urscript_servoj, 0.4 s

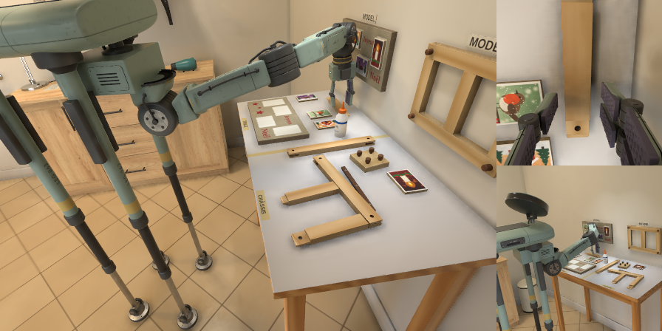R joints -2 107 -100 60 107 -87 140, 796 345 45, 7 1 -100, 98 17 7, 49. Torso joints 561. Base. Camera 598 -685 478, -16 80 -58, 99 12 -10
servoj([-0.0333, 1.8662, -1.7516, 1.0422, 1.8642, -1.5225, 2.4455])
rq_move(151)
set_torso([0.561])
set_base([0.000, 0.000, 0.0000])

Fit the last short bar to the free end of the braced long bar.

servoj([-0.0357, 1.8544, -1.7529, 1.0485, 1.8553, -1.5139, 2.4460])
rq_move(161)
